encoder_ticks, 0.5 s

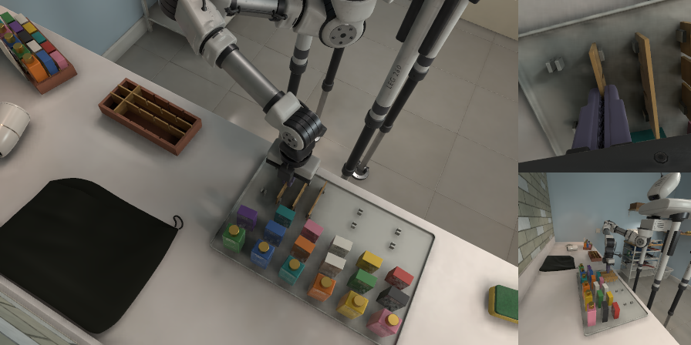R joints 44 106 -96 136 -83 74 78, 542 135 42, -1 0 -100, -22 97 1, 3. Torso joints 632. Base. Camera 940 339 901, -37 -28 -89, -67 74 5
2544,3254,955,3601,1108,2891,2935,3,632,0,0,2048

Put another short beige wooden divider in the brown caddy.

2558,3267,1004,3599,1152,2916,2923,0,631,0,0,2048
